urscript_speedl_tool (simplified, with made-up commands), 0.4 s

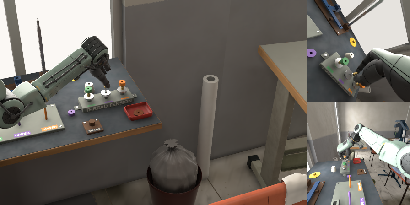R -164 1044 1574, 37 92 17, -43 0 91, 0, tips 19 42 149, 22 68 151, 8 53 80, -14 50 71. Camera 1916, 1 58 81, 100 -1 0

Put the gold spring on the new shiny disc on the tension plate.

speedl(in_tool([0.004, 0.000, 0.010, 0.00, 0.00, 0.00]), a=5)
rq_move(255)
set_thumb([0.000, 0.000, 0.000])
set_index([0.000, 0.000, 0.000])
set_middle([0.000, 0.000, 0.000])
set_ring([0.000, 0.000, 0.000])
